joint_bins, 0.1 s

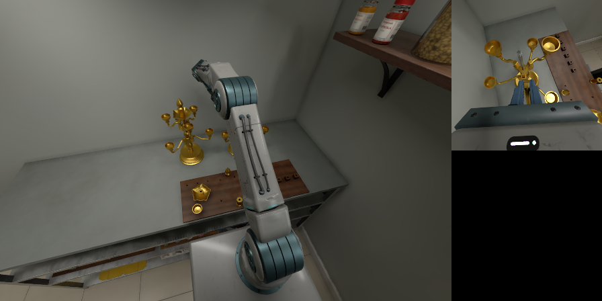R joints -3 47 5 61 -36 87 -64, 676 -67 304, -14 -56 -82, -97 22 1, 11. Torso joints 603. Base. Camera 1 132 783, 64 -16 -75, -24 -97 0

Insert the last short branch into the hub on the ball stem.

128 130 128 127 128 127 128 0 128 128 128 128
